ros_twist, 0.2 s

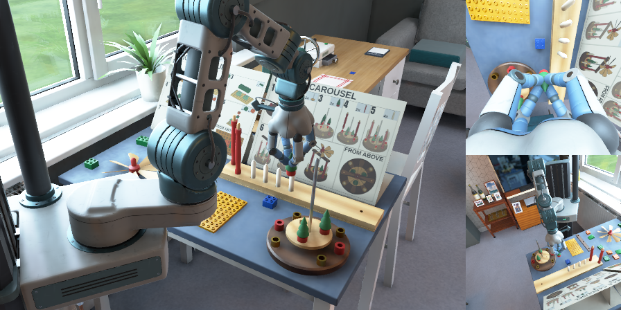R 534 102 178, 12 10 -99, 98 -17 11, 9, tips 0 -13 156, 16 0 156, 0 15 156, -13 0 155. Base. Camera 13 -764 757, 33 80 -50, 92 -38 0

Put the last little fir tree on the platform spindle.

twist: {linear: {x: -0.037, y: -0.157, z: -0.019}, angular: {x: -0.15, y: 0.00, z: -0.72}}
gripper: {position: 0.000}
thumb: {thumb_x: 0.000, thumb_y: 0.000, thumb_z: 0.000}
index: {index_x: 0.000, index_y: 0.000, index_z: 0.000}
middle: {middle_x: 0.000, middle_y: 0.000, middle_z: 0.000}
ring: {ring_x: 0.000, ring_y: 0.000, ring_z: 0.000}
cmd_vel: {linear: {x: 0.000, y: 0.000}, angular: {z: 0.00}}
